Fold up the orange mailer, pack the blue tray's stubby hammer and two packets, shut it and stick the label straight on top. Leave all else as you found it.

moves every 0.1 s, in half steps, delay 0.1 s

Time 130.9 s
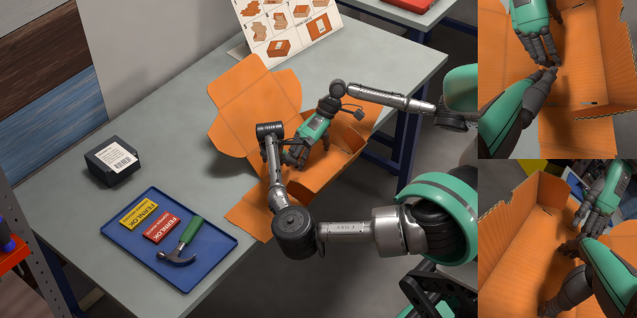C545 R532839582497600499425497434096t515489623i522606624m504607626r487607621l472604602e629799579 L506829548493593463483462409030t556396574i527357597m504346602r483357599l460377585e514777462

L496504500500500500500
hold
L487500485506508498500r499499498e494494474
L473494464516520495500r499498498
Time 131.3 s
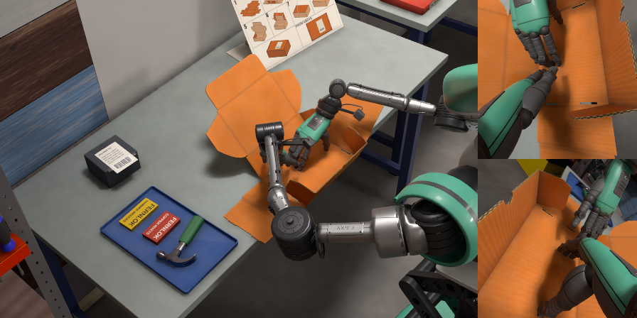C545 R532839582497600499425497434096t515489623i522606624m504606625r487607621l472604602e629799579 L506830547493593463483463409030t556396574i527357597m504346602r483355598l460377585e514777461

L454490451520528495500r499499499
L441486454520530493500r499500500
L430490451518522493500
L428500443517512491500r500501501
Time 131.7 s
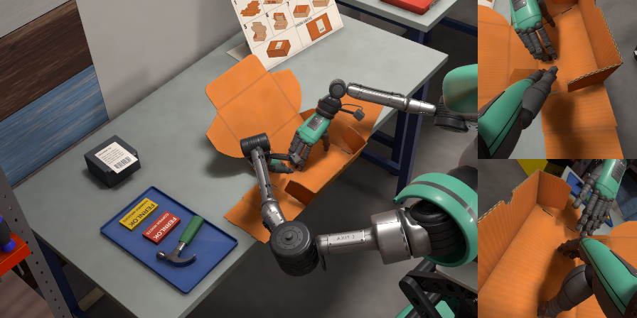C545 R532839582497600499425497434096t515489623i522606624m504606625r487607621l472604602e629799579 L497827539491597477465475410030t556396574i527357597m504346602r482354596l460377585e512777450

L438498446516502493500
L455486461514496495500
L480480477518494493500
L501486484525494488500
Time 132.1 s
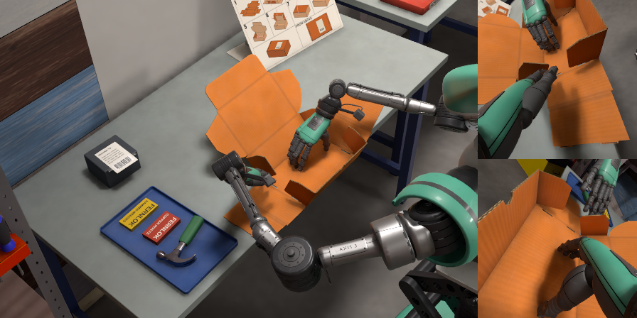C545 R532839582497600499425497434096t515489623i522606624m504606625r487607621l472604602e629799579 L485825529495599490461488409030t556396574i527357597m504346602r482355597l460377585e513777440

L511494489529494486500
L516496495529496484500e513500453
Rm500489502 L519498511527494482500
L522500526522494478500
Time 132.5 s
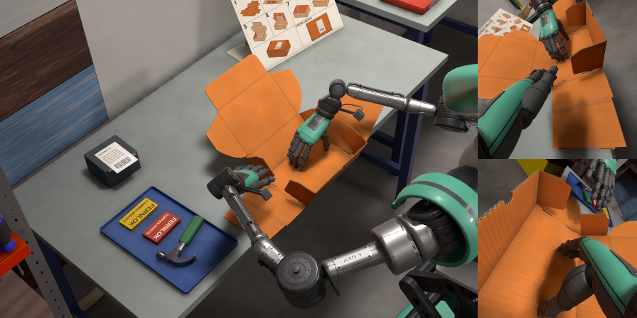C545 R532839582497600499425497434096t515489623i522606624m504606625r487607621l472604602e629799579 L487823527504599510464511407030t556396574i527357597m504346602r482355597l460377585e515777430

L526504550516492473500
L529506572510492467500
L534510586505490464500
L534510588505490464500
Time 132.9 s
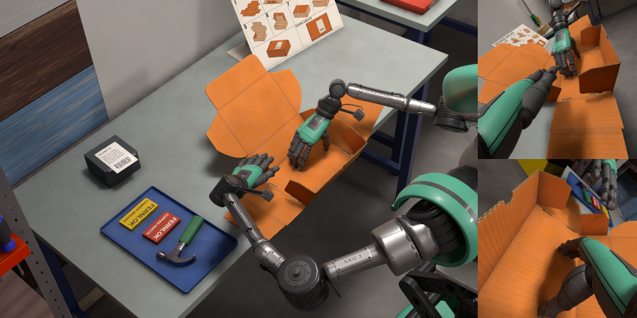C545 R532839582497600499425497434096t515489623i522606624m504606625r487607621l472604602e629799579 L494822536522595523473528408030t556396574i527357597m504346602r482355597l460377585e516781433

L534510586506490466500e503526566
L534508584506490468500
L524506560504494476500
L510506529
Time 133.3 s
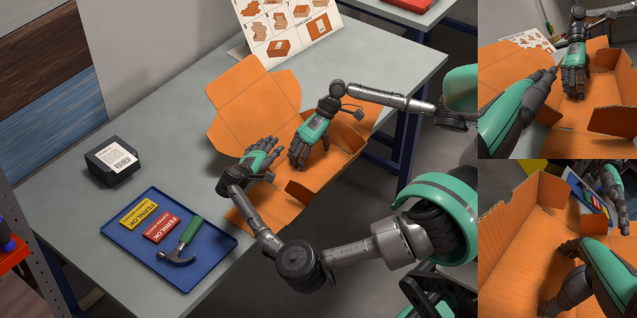C545 R532839582497600499425497433096t515489623i522606624m504606625r487607621l472604602e629799579 L502823555544585529488537408030t556396574i527357597m504346602r482355597l460377585e516787447

L499502508502498498500
L496502500
hold
hold
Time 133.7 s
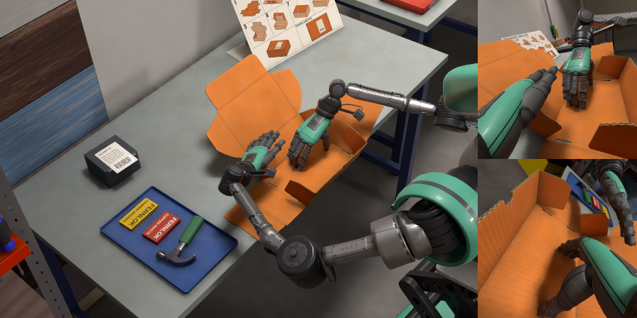C545 R532839582497600499425497433096t515489623i522606624m504606625r487607621l472604602e629799579 L504824558548582530491539408030t556396574i527357597m504346602r482355597l460377585e517789450

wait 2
Lt510506499
hold
Lt512507499
Lt517510498
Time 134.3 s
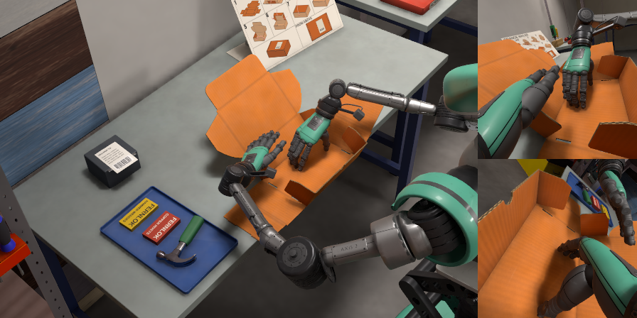C545 R532839582497600499425497433096t515489623i522606624m504606625r487607621l472604602e629799579 L504824558548583531491539408034t562400574i527357597m504346602r482355597l460377585e517789450

Lt518512497
Lt518513496
Lt517514496
Rm500490502 Lt518516495
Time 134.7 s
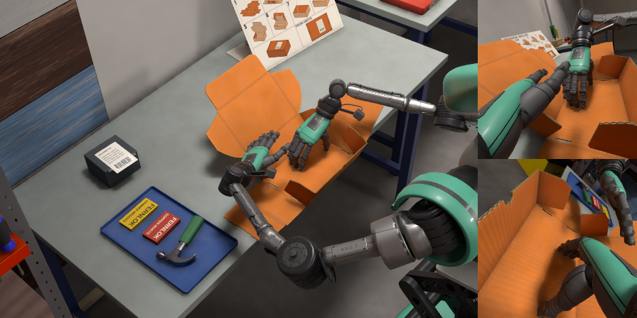C545 R532839582497600499425497433096t515489623i522606624m504606625r487607621l472604602e629799579 L504824558548583531491539408046t581412571i527357597m504346602r482355597l460377585e517789450

Lt517517494
Lt514516494
Lt509512495
hold
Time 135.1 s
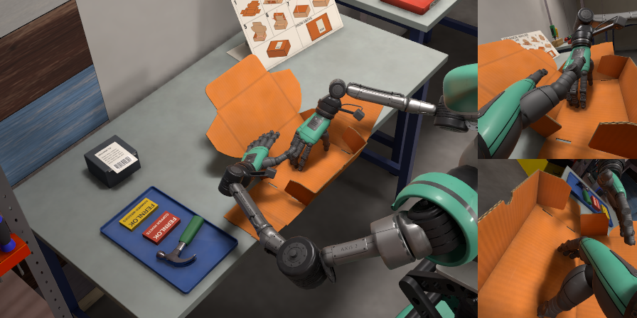C545 R532839582497600499425497433096t515489623i522606624m504606625r487607621l472604602e629799579 L504824558548583531491539408064t601431564i527357597m504346602r482355597l460377585e517789450

L498504502t502504499
L500518500496500496500t502503499
L504536498493500492500t502503499
L513536491496500496500
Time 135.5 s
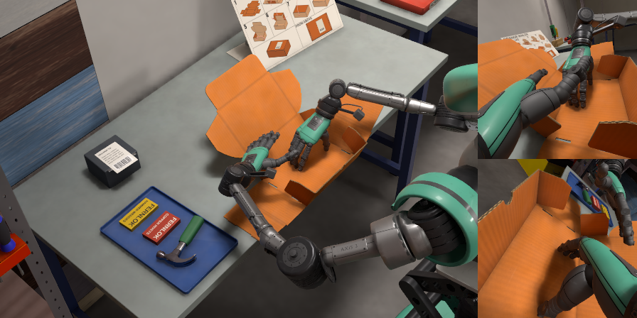C545 R532839582497600499425497433096t515489623i522606624m504606625r487607621l472604602e629799579 L504825558548582530491538408072t606438561i527357597m504346602r482355597l460377585e517789450

L521522484502500504500t502502499
L526512478509500509500
L528514476511500511500
L528520478511500511500t501501499
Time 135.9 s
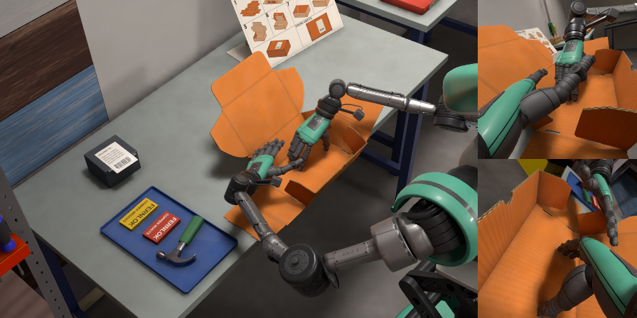C545 R532839582497600499425497433096t515489623i522606624m504606625r487607621l472604602e629799579 L508830554547583531491539409074t609441560i527357597m504346602r482355597l460377584e518792445

L526524478511500511500e507502457
L523530480511502513500e509504461
L519534485511502515500t500500499
L510534493513500515500t503504498
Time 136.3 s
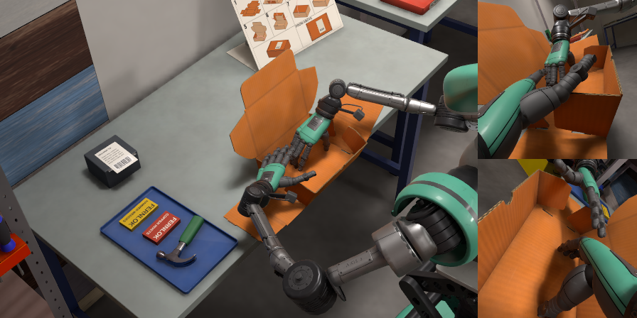C545 R532839582497600499425497433096t515489623i522606624m504606625r487607621l472604602e629799579 L513833550538584539486546412075t610442559i527357597m504346602r482355597l461376584e520792435

L500534502513500515500t506510495
L496528504509500511500t505509496
L494522504504500506500t503504496l499500500
L496518502t500499498
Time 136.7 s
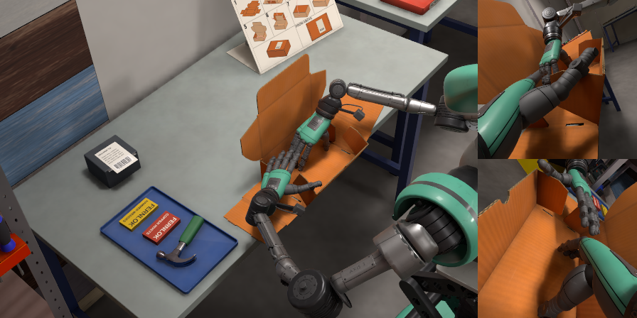C545 R532839582497600499425497434096t515489623i522606624m503607625r487607621l472604602e629799579 L514836549529584546481552417079t615445548i527357597m504346602r482355597l461376583e522795432

Ll500500501
Rm501489502
hold
Rt501503500
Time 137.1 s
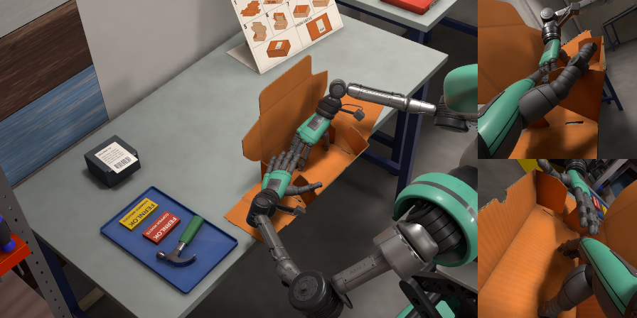C545 R532839582497600499425497434096t515489623i522606624m503607625r487607621l472604602e629799579 L514837549528584547480553418077t615443543i527357597m504346602r482355597l462373581e523796432

hold
Rt502503501
Rt502504501 Lt477471518l498502503
Rm501489503 Lt441454533l497503503
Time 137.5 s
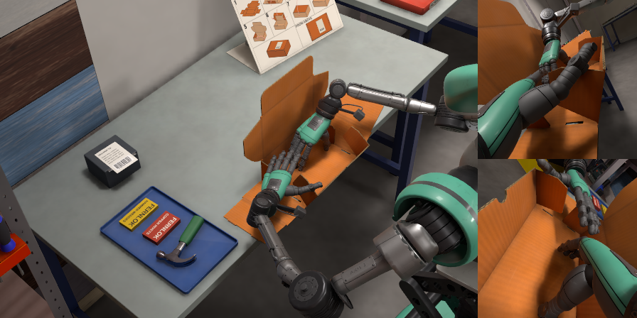C545 R532839582497600499425497434096t515489622i522606624m504607625r487607621l472604602e629799579 L514837549527584548480553418077t615443543i527357597m504346602r482355597l462374581e523796432

Lt429457535
Lt443476524l497503503
Lt466492509l497503503
Rm502488502 Lt487498501l497503502
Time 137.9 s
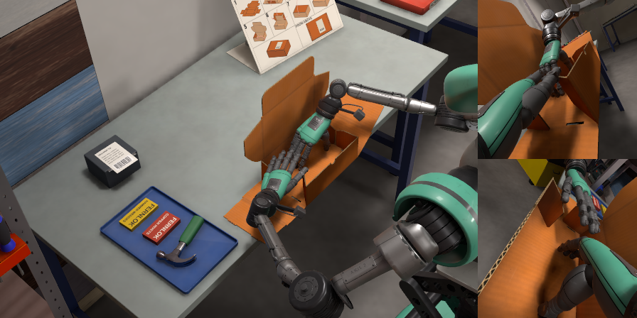C545 R533839582497600499425497434096t515489622i522606624m504607625r487607621l472604602e629799579 L514836549527583548479554418032t551398580i527357597m504346602r482355597l461376584e523796432

Lt492499500l497504503
Lt504499497l497502501
Lt508498495l497502500
Rt502503501 L496520500493502492500t513500495l497501499
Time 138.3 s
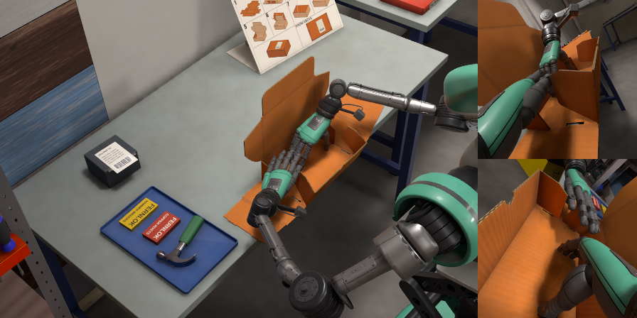C545 R532839582497600499425497434096t515489622i522606624m504607625r487607621l472604602e629799579 L514836550526583548479554419029t539396581i527357597m504346602r482355597l460378586e523796431

L496522496495512490500t510501497l497501499
L493524492495520488500t507501498l497500498
L493524490495526488500l497501498
L493526490495524488500t502500498l497500497
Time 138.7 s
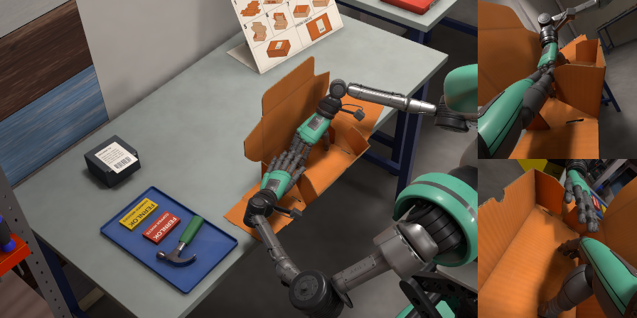C545 R532839582497600499425497434096t515489622i522606624m504607625r487607621l472604602e629799579 L514837549531583547473555421029t552396576i527357597m504346602r482355597l460376584e523797434

L496524496495514488500t502500499l497500497
L496516500495506492500l499503501
L498512502t505502500l499502503
Rm501488502 Ll499503504
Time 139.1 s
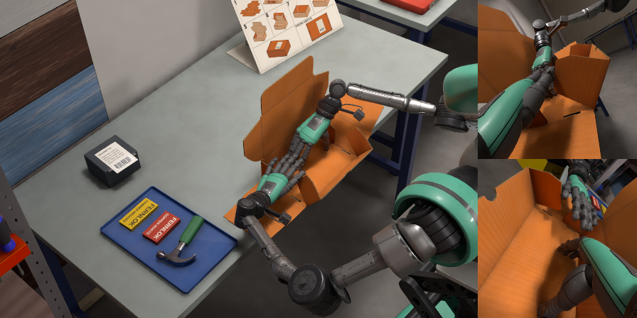C545 R532839582497600499425497434096t516489622i522606624m504606625r487607621l472604602e629799579 L513838547538582543466556424028t553395574i527357597m504346602r482355597l459374578e523798438

Lt504502501l499502504
Lt504502501l499503505
Ll499503505
Ll499504505
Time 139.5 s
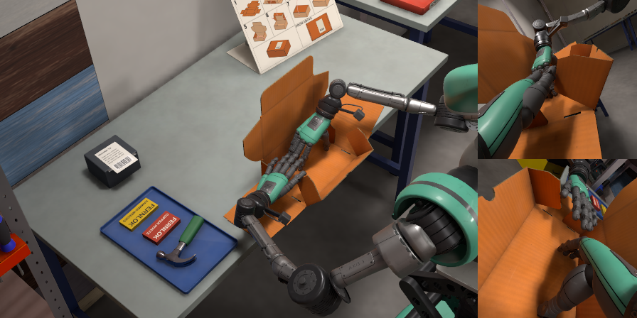C545 R532839582497600499425497434096t516489622i522606624m504606625r487607621l472604602e629799579 L513838547538582543466556424029t556396574i527357597m504346602r482355597l459375580e523798438

Lt503502501l499504505
Ll499504505
L500510500489498489500t502502501l499503505
L504504498481498481500l499504505
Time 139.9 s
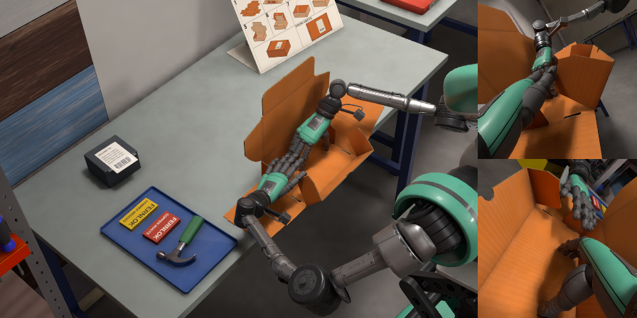C545 R532839582497600499425497434096t516489622i522606624m504606625r487607621l472604602e629799579 L513838547538582543466556424030t557396574i527357597m504346602r482355597l460376582e523798438

Rt501504501m501489502 L506498498476498476500t500500501
L508498497474498472500t498499500l498504504
L510498499474494474500l498502503
L508500501476490480500
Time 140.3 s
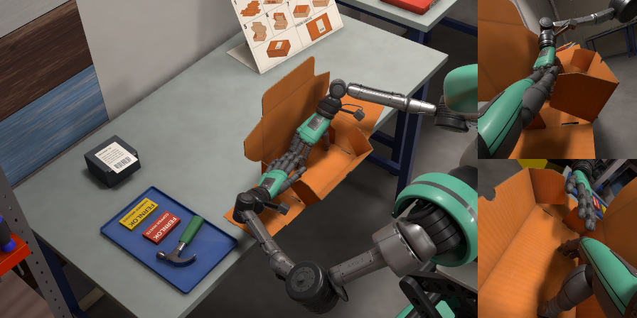C545 R532839582497600499425497434096t516489622i522606624m504606625r487607621l472604602e629799579 L516834546548581534475550417031t557397575i527357597m504346602r482355597l461377584e521796438

L508504505479484487500e491482489
L509512509482478495500l498505506
L507514508486480497500
Rm500489502
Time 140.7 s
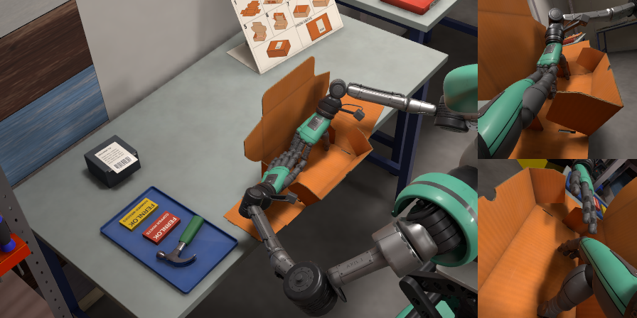C545 R532839582497600499425497434096t516489622i522606624m504606625r487607621l472604602e629799579 L518832547546583532487542410030t556397575i527357597m504346602r482355597l461376584e520792435

Rt500503501 Ll497504504
Ll497504504
Ll497504504
Rm501489502 Lt507505499l498504504
hold
Lt508506498
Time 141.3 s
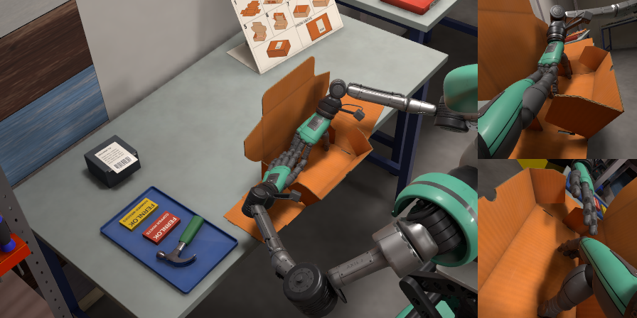C545 R532839582497600499425497434096t515489623i522606624m504606625r487607621l472604602e629799579 L518832547545583532489541409031t557397575i527357597m504346602r482355597l460377585e520791434

Lt513508497
Lt517510497
Lt519513497
Lt519514496
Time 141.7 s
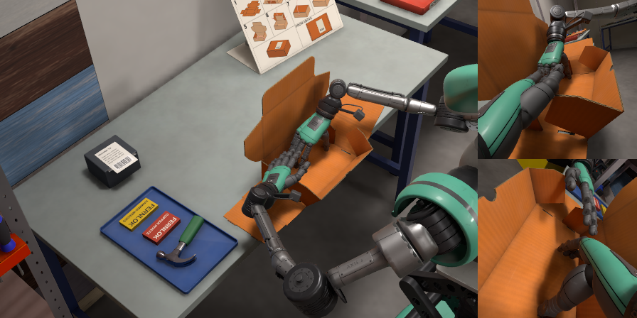C545 R532839582497600499425497434096t515489623i522606624m504606625r487607621l472604602e629799579 L518832547545583532489541409040t571406572i527357597m504346602r482355597l460378586e520791434

Lt517515496
Lt516516495
Lt515517494
Lt513516493
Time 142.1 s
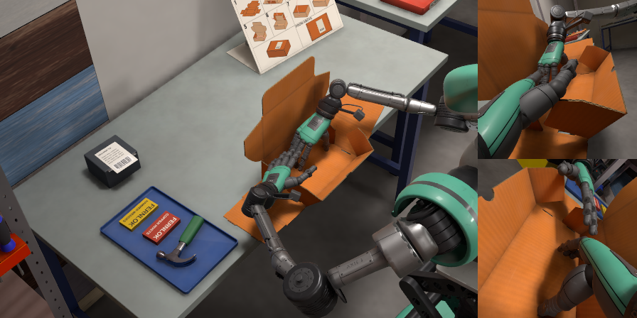C545 R532839582497600499425497434096t515489623i522606624m504606625r487607621l472604602e629799579 L518832547546583532489541409056t593423567i527357597m504346602r482355597l460378586e520791434

Lt510514493
Lt507512494
L500520502t505508495
hold
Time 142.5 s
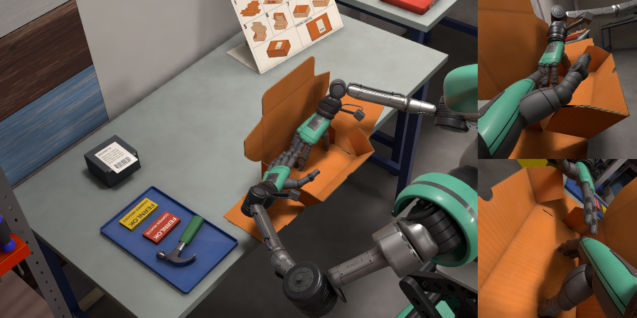C545 R532839582497600499425497434096t515489623i522606624m504606625r487607621l472604602e629799579 L518832547546583531489540409073t607440556i527357597m504346602r482355597l460378586e520791434

Rm502490502
Lt500493487
Lt499491492
Lt498490495
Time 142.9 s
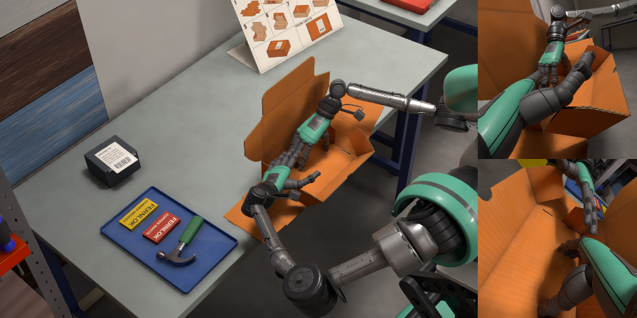C545 R532839582497600499425497434096t515489623i522606624m504606625r487607621l472604602e629799579 L518832547546583532489540409076t610443551i527357597m504346602r482355597l460378586e520791434

Lt498495501
Lt499499504
Lt499501504
Lt500502504
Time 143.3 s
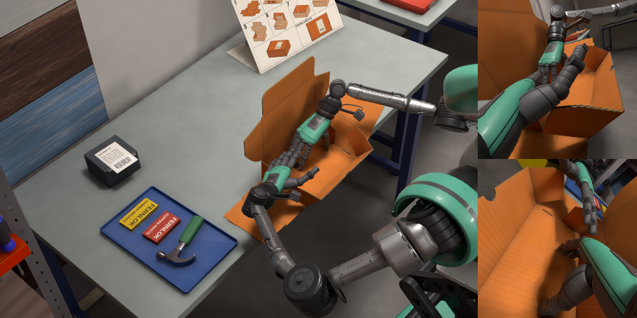C545 R532839582497600499425497434096t515490623i522606624m504606625r487607621l472604602e629799579 L518832547545583532489541409067t608434546i527357597m504346602r482355597l460378586e520791434

hold
Lt499496499
Lt497493499
Lt497493500
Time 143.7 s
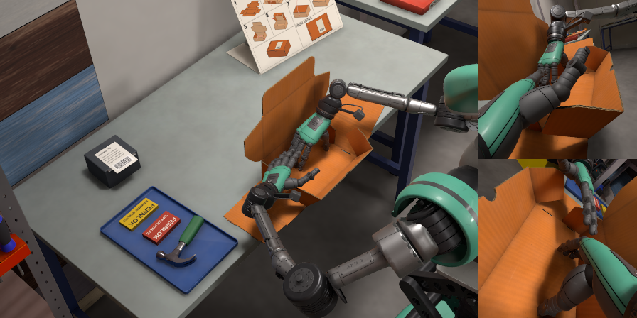C545 R532839582497600499425497434096t515490623i522606624m504606625r487607621l472604602e629799579 L518832547545583532489541409069t608435549i527357597m504346602r482355597l460378586e520791434

Lt498496500
Lt499497499
Lt500499499
Lt499498499
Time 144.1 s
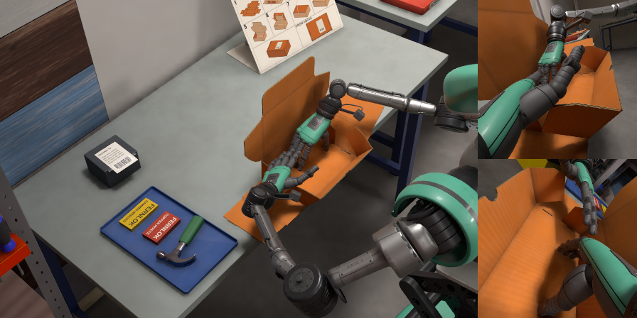C545 R532839582497600499425497434096t515490623i522606624m504606625r487607621l472604602e629799579 L518832547545583532489541409061t605428548i527357597m504346602r482355597l460378586e520791434

Lt498497500
Rm501489503 Lt497496502
Lt498498506
Lt499501509
Lt498499506
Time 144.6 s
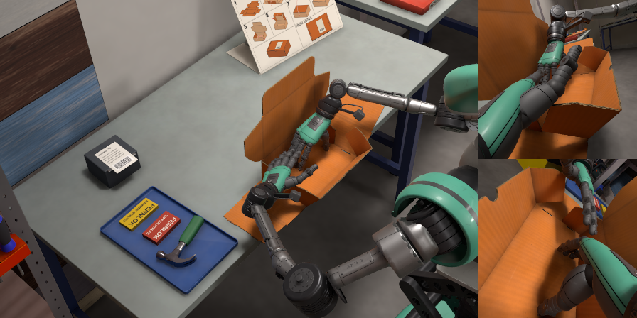C545 R532839582497600499425497434096t515490623i522606624m504607625r487607621l472604602e629799579 L518832547545583532489541409058t603424549i527357597m504346602r482355597l460378586e520791434

Lt496495502
Rm501489502 L498514498493506486500t496493499
L496510494492514478500t497495500
L495506492494518472500t497498505
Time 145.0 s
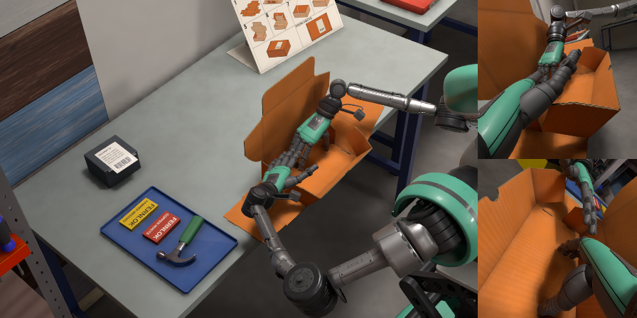C545 R532839582497600499425497434096t515490623i522606624m504607626r487607621l472604602e629799579 L518832547547583531489541409055t600421554i527357597m504346602r482355597l460378586e520791434

Rm501489502 L495506490494518470500t497501509
L495506490494518472500t498502508
L495508492492518473500t499502506
L498510496492512478500
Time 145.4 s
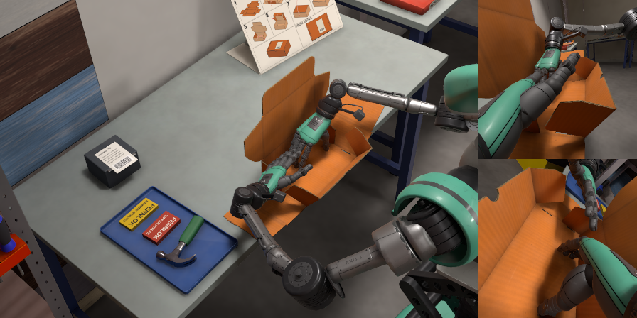C545 R532839582497600499425497434096t515490623i522606624m504606625r487607621l472604602e629799579 L518830544561575524482543411054t597420562i527357597m504346602r482355597l461378586e520794440

hold
L500516500
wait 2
Rm501489501
hold
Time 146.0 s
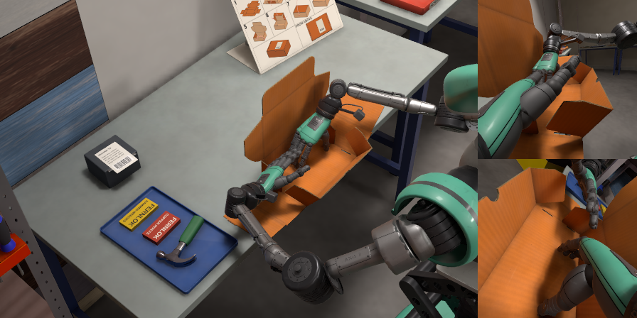C545 R532839582497600499425497434096t515490623i522606624m504606625r487607621l472604602e629799579 L517829544567571521480544412055t596421565i527357597m504346602r482355597l461378586e520794444

hold
Rm501489502
Lt506509499
Lt503507499
Lt505509499
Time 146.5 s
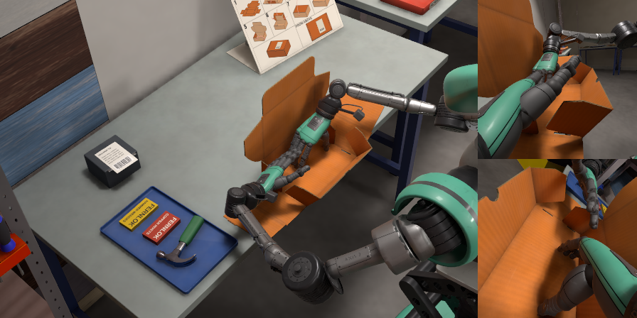C545 R532839582497600499425498434096t515490623i522606624m504607625r487607621l472604602e629799579 L517829544567571521480544412056t597422564i527357597m504346602r482355597l461378586e520794444

Lt506510498
Rm501489503 Lt506510497
Lt506509498
Lt506509497
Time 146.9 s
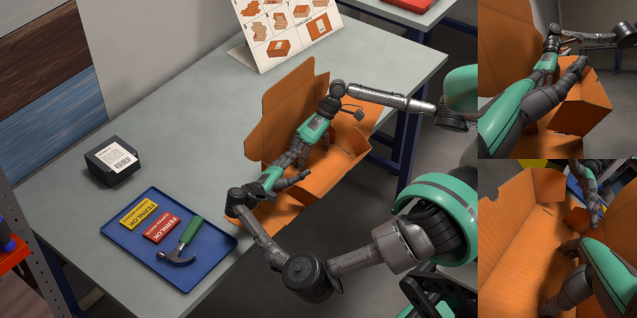C545 R532839582497600499425497434096t515490623i522606624m504607625r487607621l472604602e629799579 L517829544567571521480544412068t605435562i527357597m504346602r482355597l461378586e520794444

Lt504506498
Lt503505498
Lt502503498
hold
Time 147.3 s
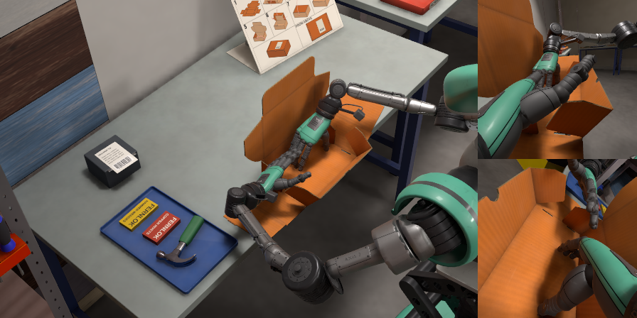C545 R532839582497600499425497434096t515490623i522606624m504607625r487607621l472604602e629799579 L517829544567571521480544412077t610443559i527357597m504346602r482355597l461378586e520794444

hold
L496526500502506502500t500500499
L492534501511510509500
L490538503515512513500t500499499
L490538503515512515500
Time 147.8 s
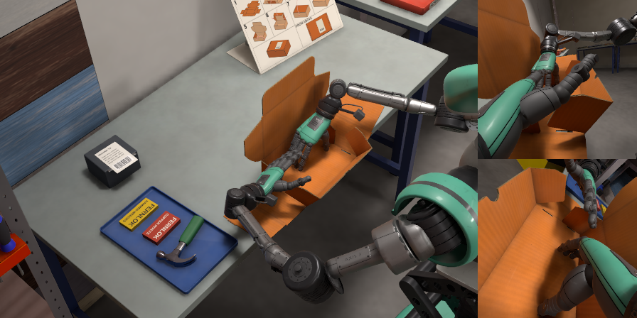C545 R532839582497600499425497434096t515490623i522606624m504607625r487607621l472604602e629799579 L516830544563574523475548416078t611444558i527357597m504346602r482355597l461378586e520795444

L490538505515508519500t500499499
L491538509515502519500e504506500
L493536511513498519500
L495534510509494517500t500500499
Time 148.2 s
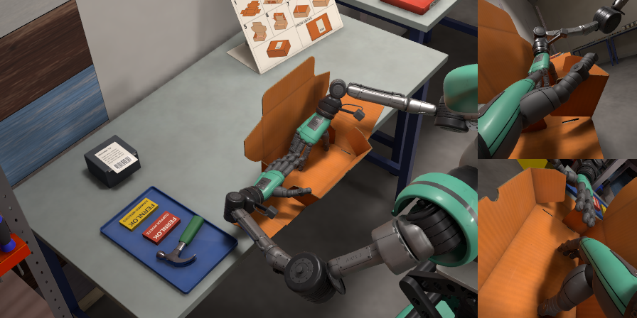C545 R532839582497600499425497434096t515490623i522606624m504607625r487607621l472604602e629799579 L514835545552579533462556426077t611444557i527357597m504346602r482355597l460378586e521797445

L501528510503484510500
L507522512494474502500
L507518508492480499500t503504497
Lt505509495
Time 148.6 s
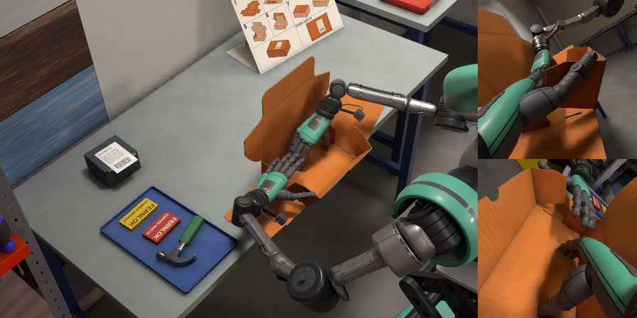C545 R532839582497600499425497434096t515490623i522606624m504607625r487607621l472604602e629799579 L513837547538582543464556426077t611444555i527357597m504346602r482355597l459378586e522798439

Lt504508495
Lt503504494
hold
Lt501501499
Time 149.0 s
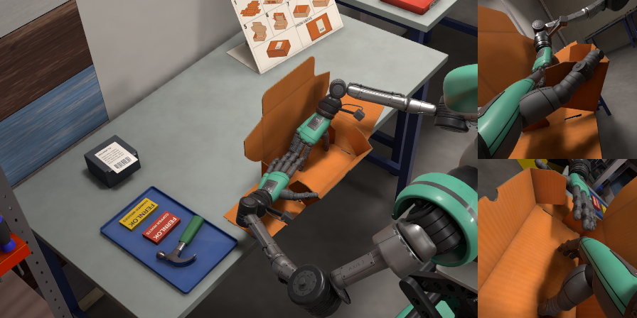C545 R532839582497600499425497434096t515490623i522606624m504607625r487607621l472604602e629799579 L514837548536582544466556424085t616451549i527357597m504346602r482355597l459378586e522798437

L502516504493494492500t500501502
L506516506491484493500
L508514505489480493500
L508514505487480493500t501500496
